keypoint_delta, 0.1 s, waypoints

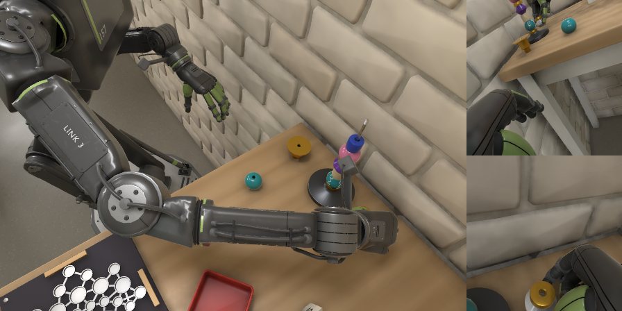R 267 620 273, 6 87 49, 99 1 -14, 21, tips 15 22 124, 15 72 125, 6 44 65, -10 42 57, -22 41 52. L -79 690 618, 13 95 -30, -82 27 50, 96, tips 15 12 123, 21 -106 124, 4 -106 125, -13 -107 122, -28 -104 102. Base. Camera 1553, 1 83 56, 100 -1 0

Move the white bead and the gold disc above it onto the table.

R500506501514499497486499501t501507499i500495499m500500501r500499500l500500500 L501500499499500503499501502 B500500500
